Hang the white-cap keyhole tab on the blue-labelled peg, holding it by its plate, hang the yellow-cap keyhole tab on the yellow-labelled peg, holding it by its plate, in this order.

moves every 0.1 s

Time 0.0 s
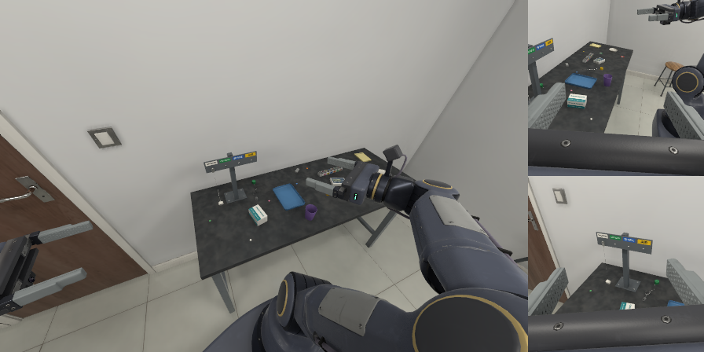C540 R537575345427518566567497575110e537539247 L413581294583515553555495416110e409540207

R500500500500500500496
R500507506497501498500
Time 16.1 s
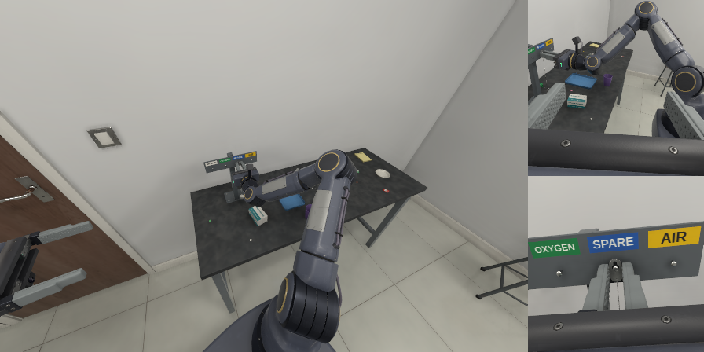C540 R470625421463500593593501537014e550577347 L413581293583515553555495416110e410540206

R501501499501500499500
R500502499
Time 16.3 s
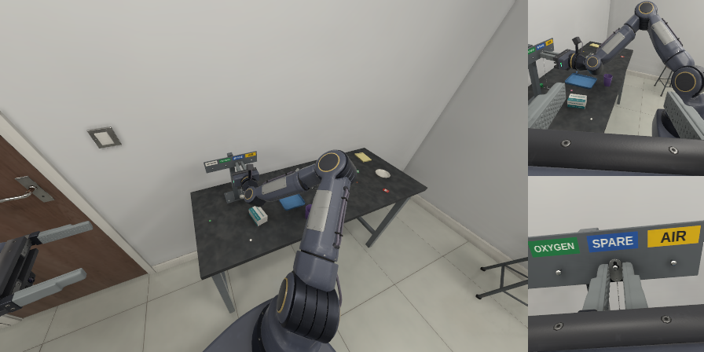C540 R470625421463500593593500537014e550577347 L413581293583515553555495416110e410540206

R500501499
R500501499
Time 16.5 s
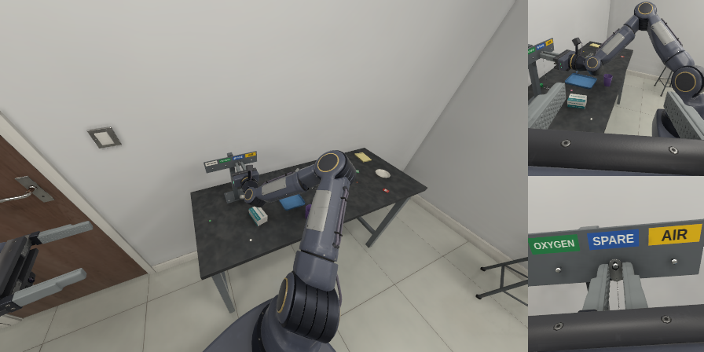C540 R470625421463500593593499537014e550577347 L413581293583515553555495416110e410540206

R501502499
hold
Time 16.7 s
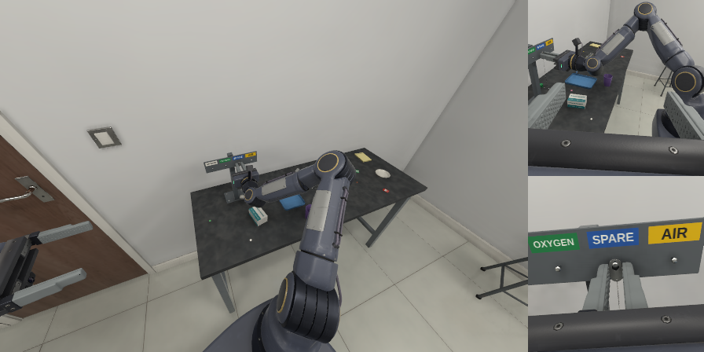C540 R470626421463500593593499537014e550578348 L413581293583515553555495416110e410540206

hold
hold
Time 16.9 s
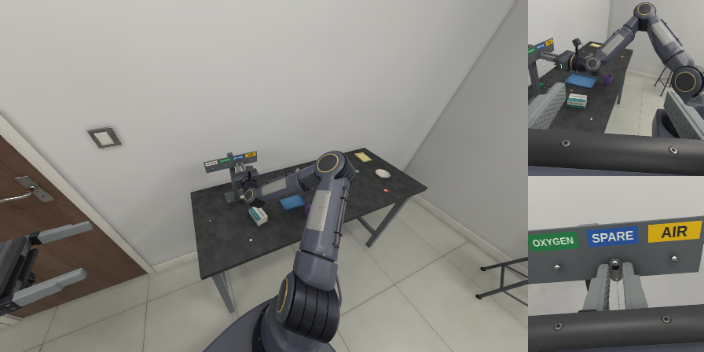C540 R470626421463500593593499537014e550578348 L413581293583515553555495416110e410540206

hold
hold
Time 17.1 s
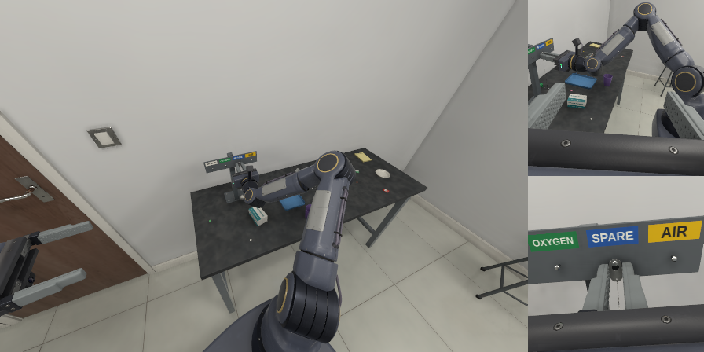C540 R470626421463500593593499537014e550578348 L413581293583515553555495416110e410540206

R500499499500500500511
hold
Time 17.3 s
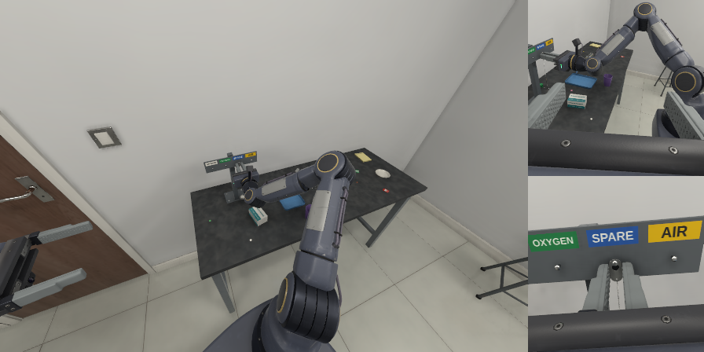C540 R470626421463500593593499537014e550578348 L413581293583515553555495416110e410540206

hold
hold
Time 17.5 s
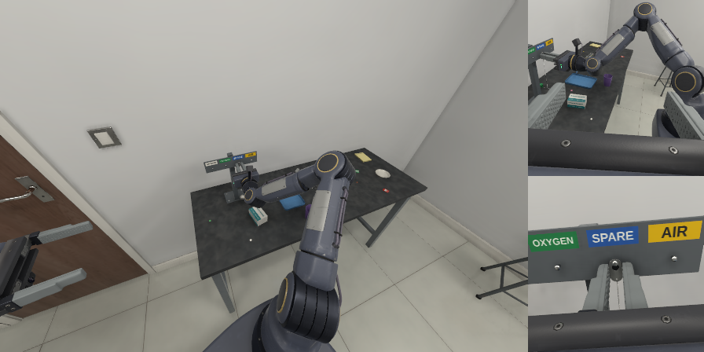C540 R470626421463500593593499537014e550578348 L413581293583515553555495416110e410540206

hold
hold
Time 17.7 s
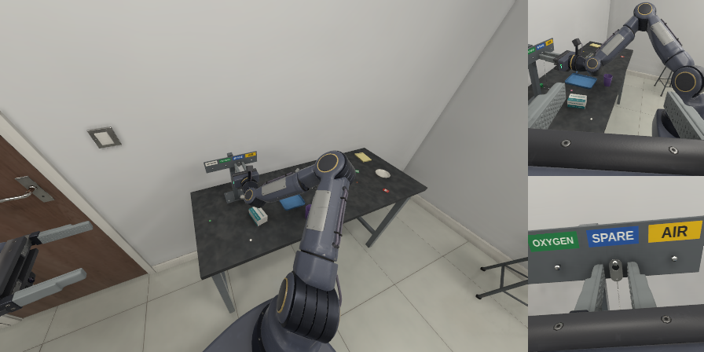C540 R470626421463500593593499537025e550578348 L413581293583515553555495416110e410540206

R503499493e499494497
R507499482498500499500e502488492
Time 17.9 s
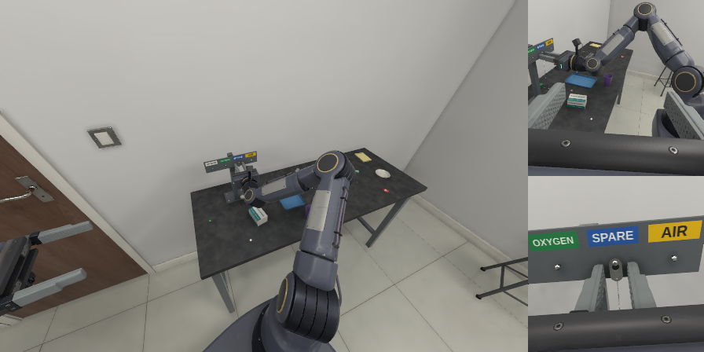C540 R470626420463500593593499537025e550577347 L413581293583515553555495416110e410540206

R512499470495500498500e506479485
R515498462491500496500
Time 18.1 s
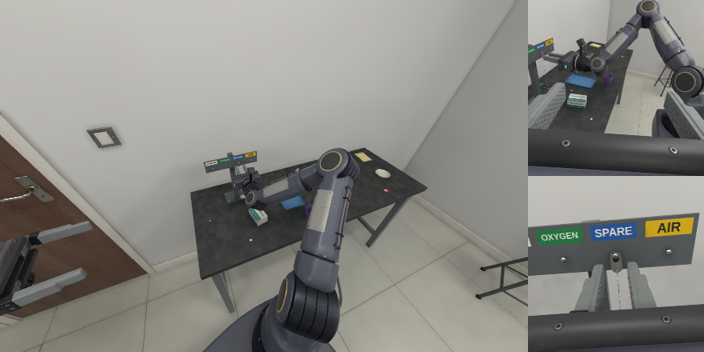C540 R472626414463504593593499537025e551573344 L413581293583515553555495416110e410540206

R516499461487500495500
R514499465484500494500
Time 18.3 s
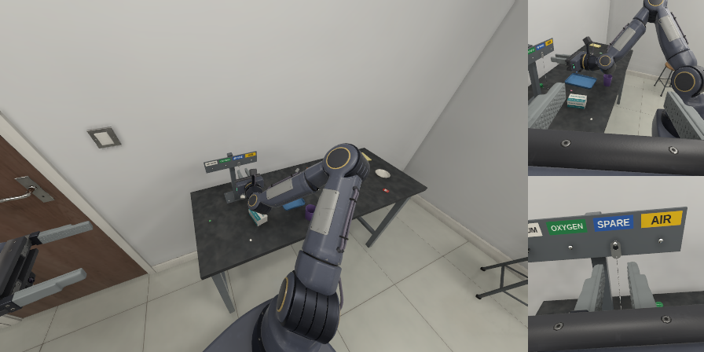C540 R475626407463513592593499537025e553565338 L413581293583515553555495416110e410540207

R513499469483500493500
R511499474483500493500
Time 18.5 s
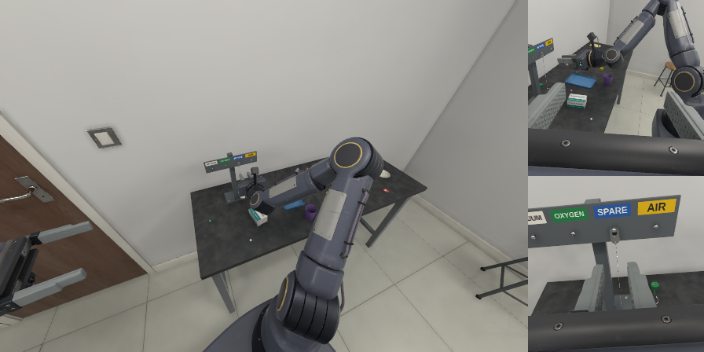C540 R478626400464526590593499537025e552557330 L413581294583515553555495416110e410540207

R509500476483500493500
R508499478483500493500
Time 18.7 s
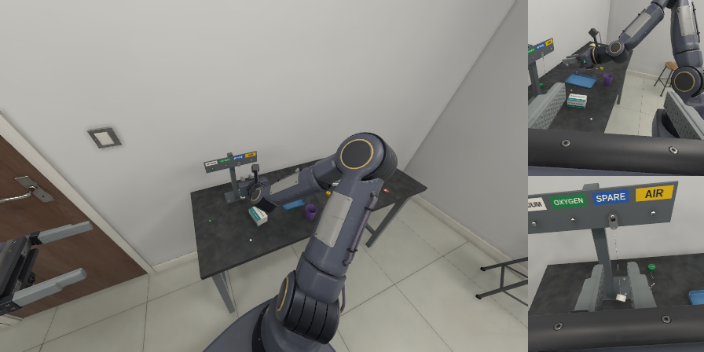C540 R480626395466538586593499537025e551549321 L413581294583515553555495416110e410540207

R508499480484500493500
R507499484486500494500
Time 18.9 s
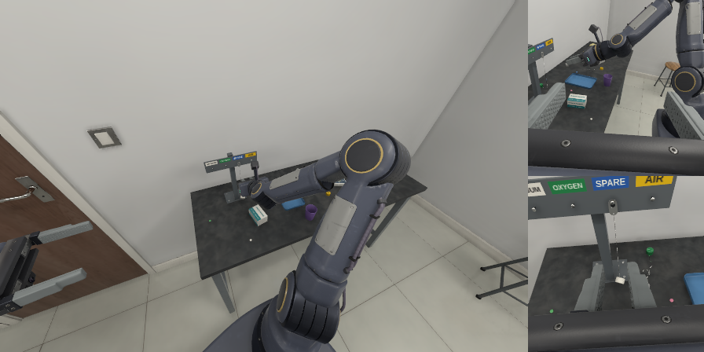C540 R482626391468549581593499537025e549544313 L413581294583515553555495416110e410540207

R505499488490500496500
hold
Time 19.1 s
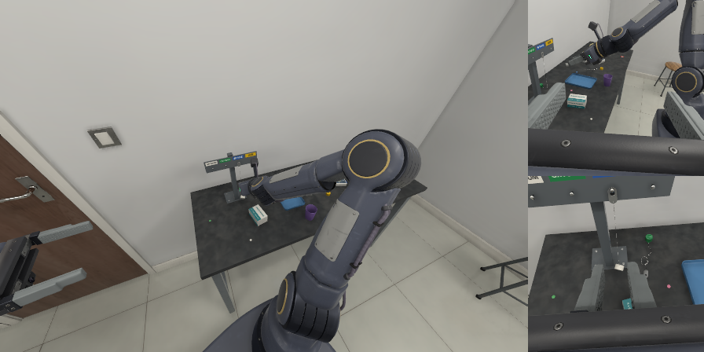C540 R482626389470556577593499537025e547541308 L413581294583515553555495416110e410540207

hold
R501500499
